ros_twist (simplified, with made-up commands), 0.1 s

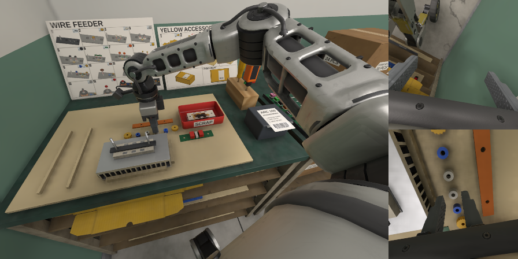R 510 -112 48, 0 0 -100, 95 -30 0, 27. L 20 375 246, 0 0 -100, 0 100 0, 110. Base. Head -30 45. Camera 110 -41 409, 61 -36 -70, -51 -86 0

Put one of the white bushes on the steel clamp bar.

right_twist: {linear: {x: 0.002, y: 0.004, z: -0.033}, angular: {x: 0.00, y: 0.00, z: 0.00}}
right_gripper: {position: 0.027}
left_twist: {linear: {x: 0.000, y: 0.000, z: 0.000}, angular: {x: 0.00, y: 0.00, z: 0.00}}
left_gripper: {position: 0.110}
cmd_vel: {linear: {x: 0.000, y: 0.000}, angular: {z: 0.00}}
head: {pan: 0.00, tilt: 0.00}
